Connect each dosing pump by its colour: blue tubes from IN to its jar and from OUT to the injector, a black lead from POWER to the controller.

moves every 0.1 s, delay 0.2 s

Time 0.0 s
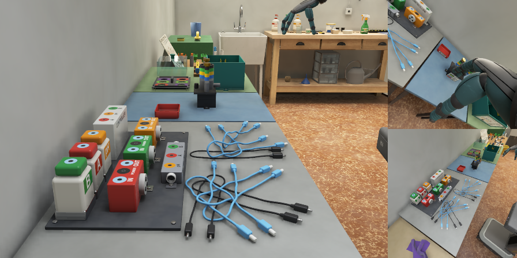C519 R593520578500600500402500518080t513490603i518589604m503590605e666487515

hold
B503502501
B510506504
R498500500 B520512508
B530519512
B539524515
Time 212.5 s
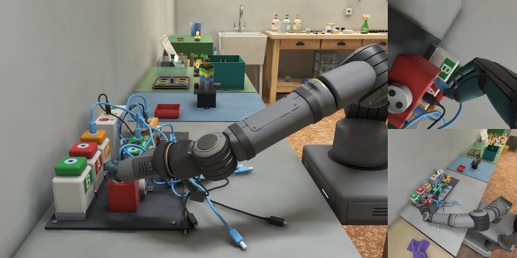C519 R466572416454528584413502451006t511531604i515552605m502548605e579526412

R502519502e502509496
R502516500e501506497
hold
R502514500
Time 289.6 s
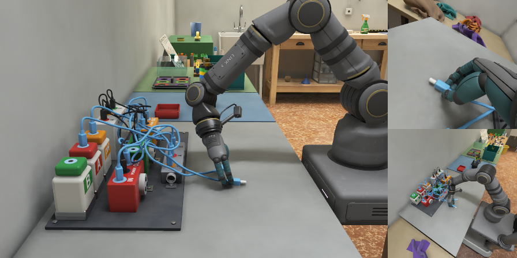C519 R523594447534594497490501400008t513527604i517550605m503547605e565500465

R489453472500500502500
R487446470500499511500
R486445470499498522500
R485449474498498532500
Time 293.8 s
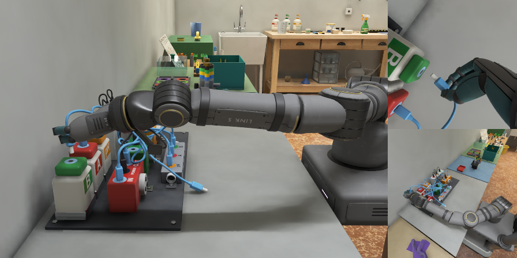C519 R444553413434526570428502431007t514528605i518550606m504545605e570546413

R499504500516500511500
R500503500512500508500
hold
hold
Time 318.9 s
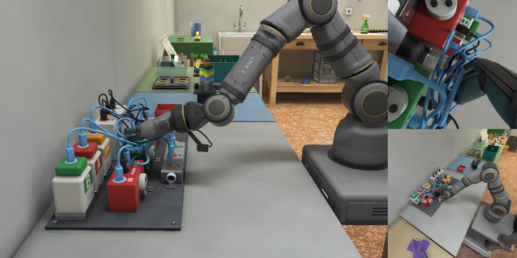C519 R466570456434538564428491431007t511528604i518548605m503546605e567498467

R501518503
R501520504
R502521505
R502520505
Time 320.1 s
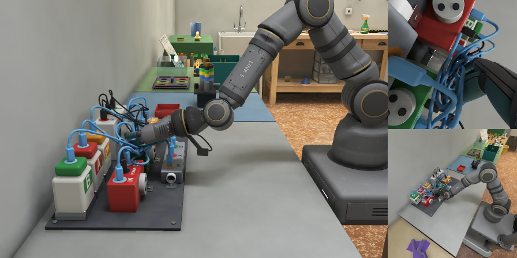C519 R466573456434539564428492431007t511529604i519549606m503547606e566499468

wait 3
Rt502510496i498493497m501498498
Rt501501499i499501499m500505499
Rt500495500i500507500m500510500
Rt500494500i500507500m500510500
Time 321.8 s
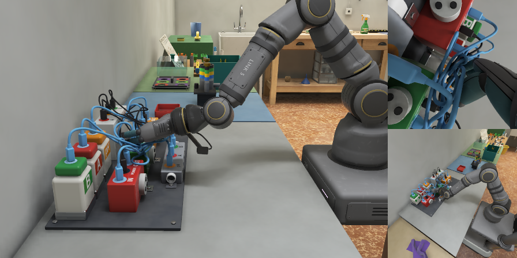C519 R466572456434538564428492431016t512526604i518555605m503556605e567498468

Rt501501500i500500501m500499500
R500500499t501497501i500502501m500502501
R503497496t501495501i500504501m500503501
R507493493t501493501i500506500m500505501
R513488488t501492501i500507501m500506501
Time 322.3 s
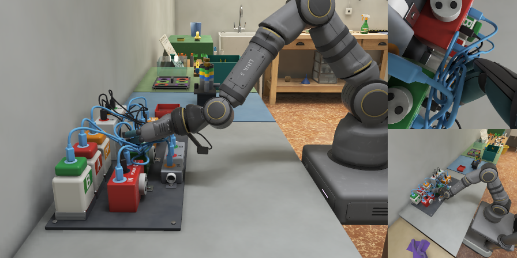C519 R467572456434538564428492431014t512527604i518553605m503554605e567498468

R518482484t501492500i500506500m500505500
R519469483t500494500
R519455485501501500500t500495500i500503500
R521445489505503499500t500499500
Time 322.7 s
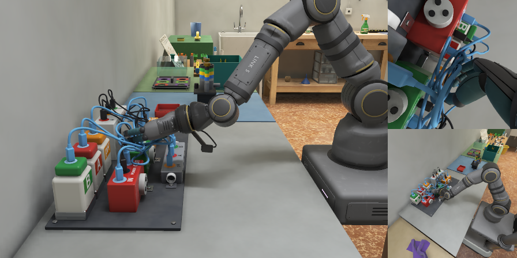C519 R470568453434538564428492431027t513520604i518559605m503559605e572495466

R525442493509504497500i500501500
R534445496510505496500t500501500i500499500
R544449499508505494500
R555458503501502493500
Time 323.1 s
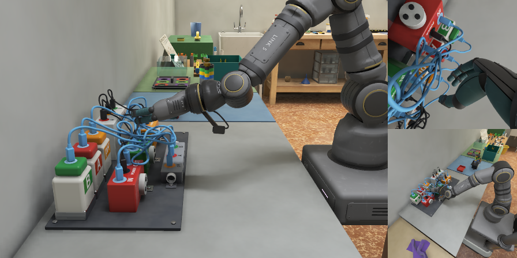C519 R477552449436535568426497433031t513517604i518561605m503560605e586488463

R562465505495499492500t500501500
R561473504490496493500
R555478502489495494500
R537486500491496496500
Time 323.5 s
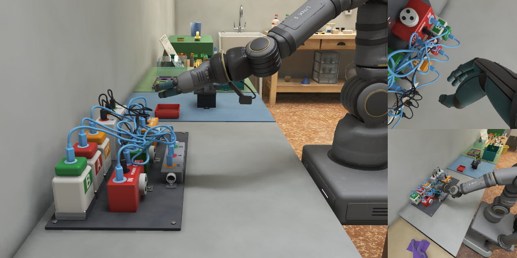C519 R494539450440539570425503434029t513518604i518560605m503560605e610484463

R520492500
hold
hold
hold
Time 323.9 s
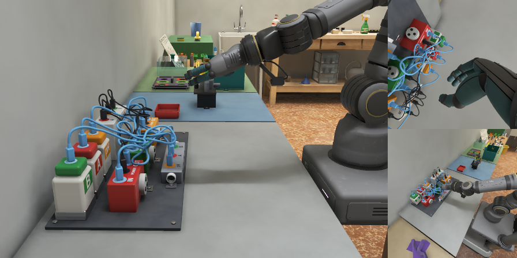C519 R506535450439547564428500430029t513518604i518560605m503560605e622486464

R500501501500500500500
hold
hold
hold
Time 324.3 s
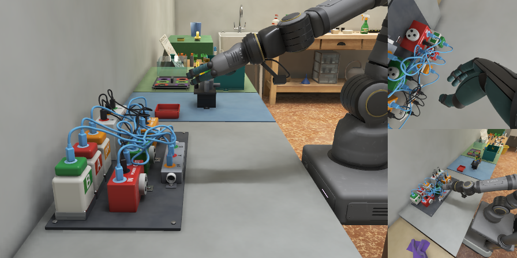C519 R506535450439547563428500430029t513518604i518560605m503560605e623486464

hold
hold
hold
hold
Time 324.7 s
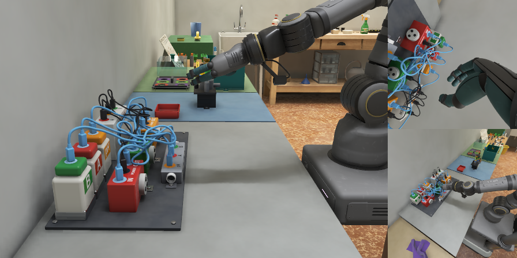C519 R506535450439547563428500430029t513518604i518560605m503560605e623486464

hold
hold
hold
hold
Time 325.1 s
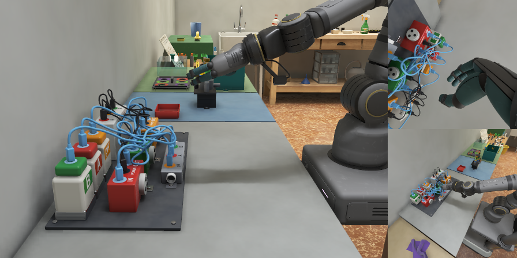C519 R506535450439547563428500430029t513518604i518560605m503560605e623486464

done
